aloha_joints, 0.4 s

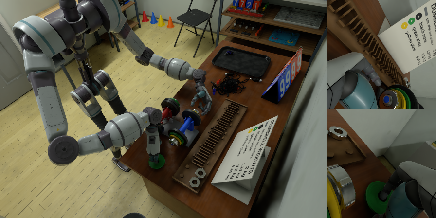R joints 64 35 -91 106 30 -106 138, 553 -146 21, -1 0 -100, 44 -90 0, 23, tips 21 27 153, 23 86 155, 9 54 93. L joints 12 25 1 88 93 -60 37, 612 226 87, 1 -100 -1, -84 -1 54, 42, tips 22 -15 153, 22 -101 155, 9 -54 93. Torso joints 551. Base. Camera 990 -550 1090, -42 50 -75, 82 56 -9
[0.202, 0.443, 0.015, 1.534, 1.632, -1.048, 0.647, 0.36, 0.022, -0.015, 0.153, 0.022, -0.101, 0.155, 0.009, -0.054, 0.093, 1.114, 0.612, -1.586, 1.852, 0.528, -1.856, 2.414, 0.19, 0.021, 0.027, 0.153, 0.023, 0.086, 0.155, 0.009, 0.054, 0.093, 0.551, 0.000, 0.000, 0.000]

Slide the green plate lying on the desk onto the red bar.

[0.201, 0.443, 0.015, 1.533, 1.632, -1.049, 0.647, 0.36, 0.022, -0.015, 0.153, 0.022, -0.101, 0.155, 0.009, -0.054, 0.093, 1.119, 0.703, -1.593, 1.883, 0.524, -1.801, 2.388, 0.20, 0.021, 0.028, 0.153, 0.022, 0.089, 0.155, 0.009, 0.054, 0.093, 0.551, 0.000, 0.000, 0.000]
